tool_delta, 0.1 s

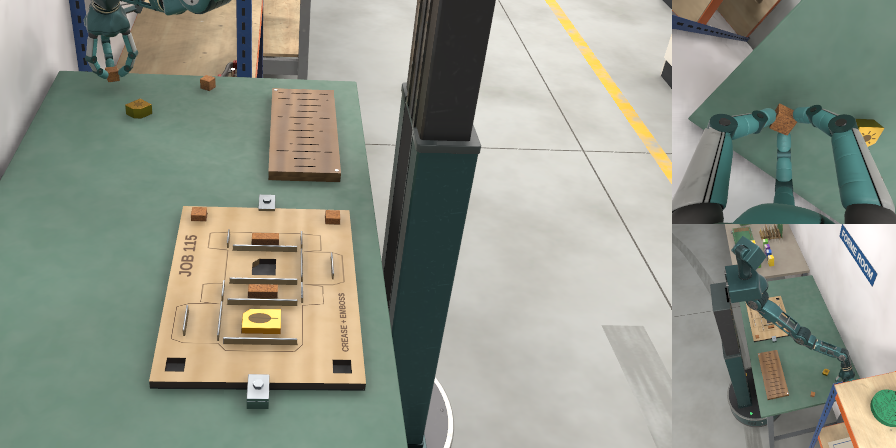R -452 804 1644, 0 100 0, 40 1 -92, 25, tips 0 -20 151, 19 11 153, -19 11 152. Base. Camera 853, 4 59 81, 100 -6 0

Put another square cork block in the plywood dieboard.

R498505481500500500485t500508497i486492493m514492493 B500500500
